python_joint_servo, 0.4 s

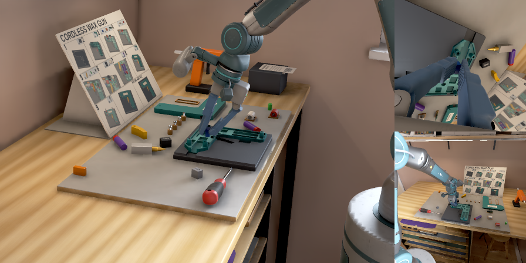R joints 18 16 118 10 29 63, 532 -144 72, 30 -1 -95, 95 1 30, 9. Torso joints 116. Base. Camera 201 1349 628, 22 -91 -35, -97 -25 5
arm.servo_j([0.321, 0.281, 2.057, 0.180, 0.512, 1.094])
arm.gripper.move(0.009)
torso.move(0.116)
base.move(0.000, 0.000, 0.000)

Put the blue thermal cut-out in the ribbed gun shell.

arm.servo_j([0.322, 0.296, 2.073, 0.196, 0.482, 1.117])
arm.gripper.move(0.000)
